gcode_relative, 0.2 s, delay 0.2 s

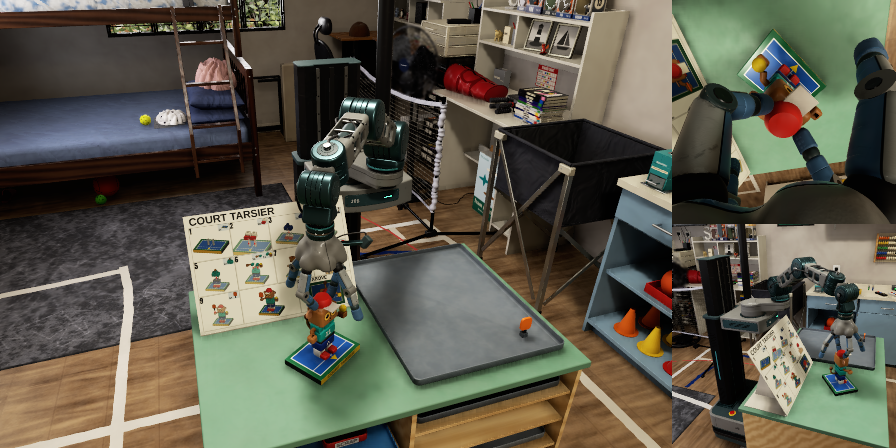R 621 -254 175, 1 1 -100, 55 -84 0, 37, tips 0 -28 156, 98 0 156, 0 28 156, -97 0 156. Base. Camera 1481 -499 839, -84 27 -47, 31 95 0

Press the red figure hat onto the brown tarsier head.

G91 G1 X-0.3 Y0.2 Z-1.3 A0.0 B0.0 C0.0 S22.1
